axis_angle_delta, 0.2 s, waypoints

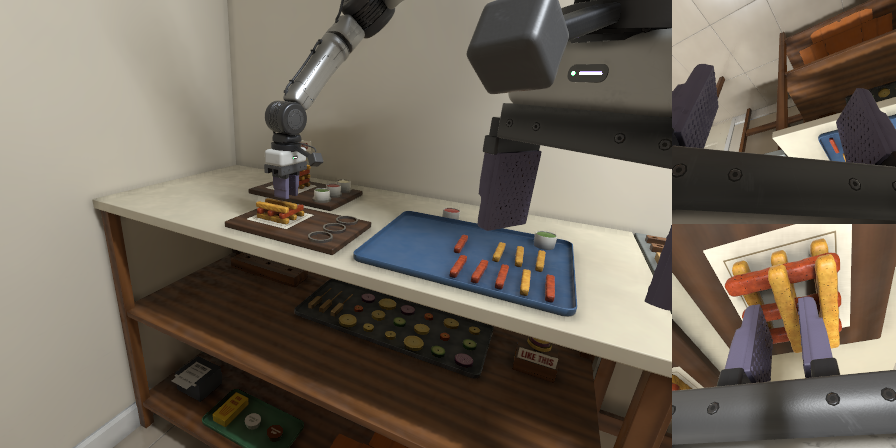R 380 -519 85, 0 0 -100, 85 53 0, 24. L 461 228 266, 0 0 -100, 0 -100 0, 94. Base. Camera 680 354 346, -42 -84 -35, -90 44 4

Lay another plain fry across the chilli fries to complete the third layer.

right position: -4.0 3.8 0.4; rotation: 0.03 0.04 -1.00 9.5
left position: -0.1 0.1 0.0; rotation: 0.89 0.46 0.08 0.1
base: 0.0 0.0 0.0
